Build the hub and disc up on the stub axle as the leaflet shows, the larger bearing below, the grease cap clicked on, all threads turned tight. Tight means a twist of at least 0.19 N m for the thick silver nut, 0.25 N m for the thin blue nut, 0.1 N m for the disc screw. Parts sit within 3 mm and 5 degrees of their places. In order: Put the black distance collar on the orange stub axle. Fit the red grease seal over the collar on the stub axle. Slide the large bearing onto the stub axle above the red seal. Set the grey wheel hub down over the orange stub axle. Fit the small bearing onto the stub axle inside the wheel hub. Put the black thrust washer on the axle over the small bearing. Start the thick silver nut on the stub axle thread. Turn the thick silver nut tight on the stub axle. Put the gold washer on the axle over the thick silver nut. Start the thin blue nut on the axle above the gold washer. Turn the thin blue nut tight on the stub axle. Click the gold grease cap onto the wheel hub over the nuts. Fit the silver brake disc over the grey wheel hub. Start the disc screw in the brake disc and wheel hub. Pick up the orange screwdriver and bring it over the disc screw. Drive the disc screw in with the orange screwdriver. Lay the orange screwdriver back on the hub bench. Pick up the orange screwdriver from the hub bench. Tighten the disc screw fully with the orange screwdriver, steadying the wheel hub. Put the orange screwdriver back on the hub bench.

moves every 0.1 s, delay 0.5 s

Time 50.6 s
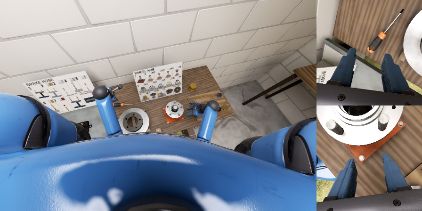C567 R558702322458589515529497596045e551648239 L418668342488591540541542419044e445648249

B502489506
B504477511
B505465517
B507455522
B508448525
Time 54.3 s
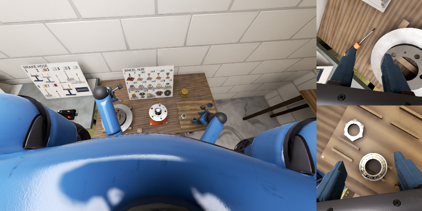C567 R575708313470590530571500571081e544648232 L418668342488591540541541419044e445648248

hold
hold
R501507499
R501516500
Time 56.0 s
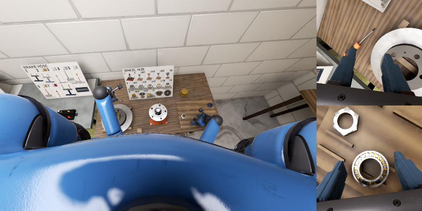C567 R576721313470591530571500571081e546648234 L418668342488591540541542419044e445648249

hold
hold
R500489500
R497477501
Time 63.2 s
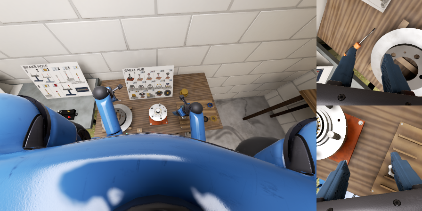C567 R542690321476592532582501558071e549647224 L418668342488591540541542419044e445648249

R556524497499509499500
R555524497500509499500
R552523497500509499500
R541518497500507499500
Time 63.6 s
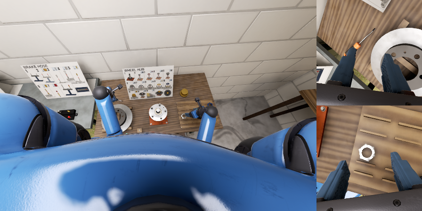C567 R567697319482592534589501545071e544647228 L418668342488591540541542419044e445648249

R528512498500505499500
R514506499
hold
hold
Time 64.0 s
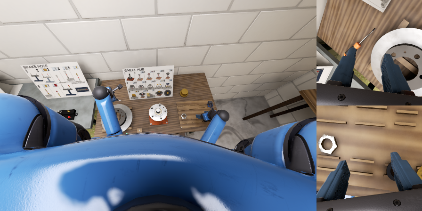C567 R591707317487592536595501532071e547648237 L418668342488591540541541419044e445648248

hold
R500508500
R501516500499501500500
R501521500
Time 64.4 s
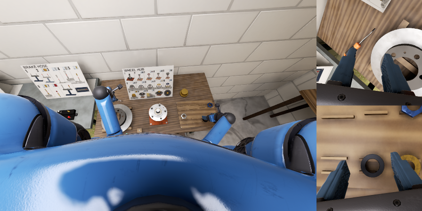C567 R601712317489592537597501526071e550648240 L418668342488591540541542419044e445648248

R500523500
R500519500
R500512500
R500506499
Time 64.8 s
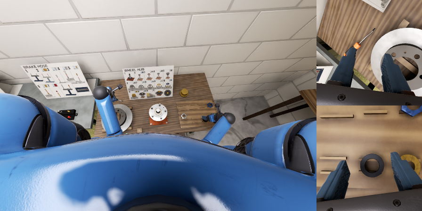C567 R601714317490593536597500526071e551649241 L418668342488591540541542419044e445648249

hold
hold
R500500500500500499471
hold
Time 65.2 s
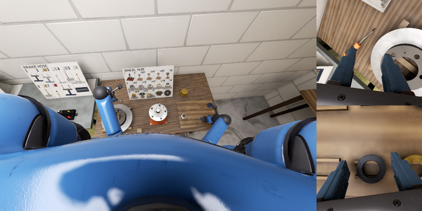C567 R601723317490593536597501525071e552649242 L418668342488591540541541419044e445648248

hold
hold
hold
hold
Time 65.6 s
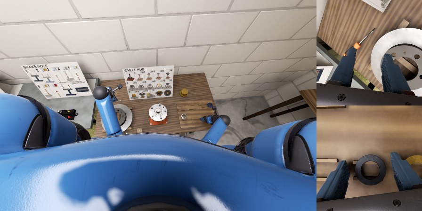C567 R602724317490593536597500525071e552649242 L418668342488591540541542419044e445648249

hold
hold
R500489500
R497477500500499501500
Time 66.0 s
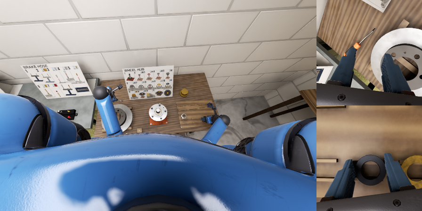C567 R602724317491593536597500525050e552649242 L418668342488591540541542419044e445648249

R485469501500497501500
R471466502500495500500
R460467502500493500500
R454469503500492500500
R451470504500491500500
R451470504500491500500
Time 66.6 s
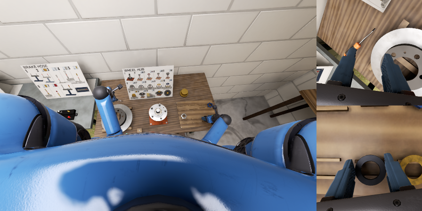C567 R601719316490593536597500526050e550649241 L418668342488591540541542419044e445648248

R452471503500491501500
R451472503499491501500
R448475504499491501500
R447479504500491501500
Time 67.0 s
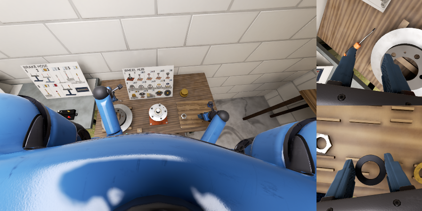C567 R582703318487593534593499536050e545648231 L418668342488591540541542419044e445648249

R445484504500491501500
R444489504500490501500
R443495505501490501500
R442499505501491501500
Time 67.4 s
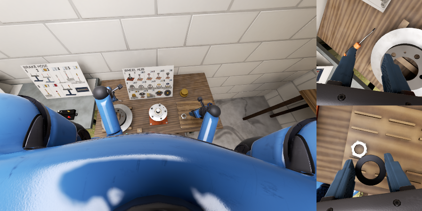C567 R561690320483594531587499549050e547647226 L418668342488591540541542419044e445648249

R442502505500491501500
R443504504500491501500
R444505504500492501500
R447504504500492501500
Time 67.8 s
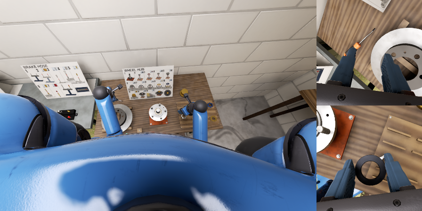C567 R536684322479593529580500560050e553647228 L418668342488591540541542419044e445648249

R459503504501494501500
R472502502501496501500
R486501501
hold
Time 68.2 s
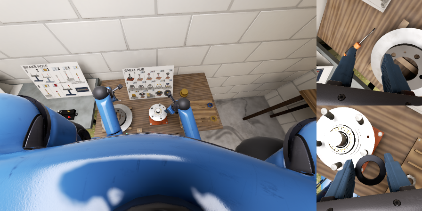C567 R511685324475593526571499570050e553648237 L418668342488591540541542419044e445648249

hold
hold
hold
hold
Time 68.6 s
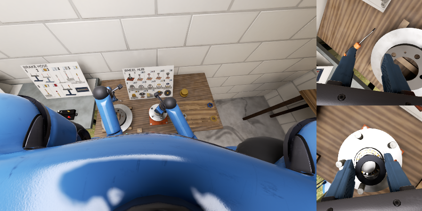C567 R496687325473593525566499576050e551649242 L418668342488591540541541419044e445648248

R500506500500499501500
R500512501501499501500
R500515501
R500515500
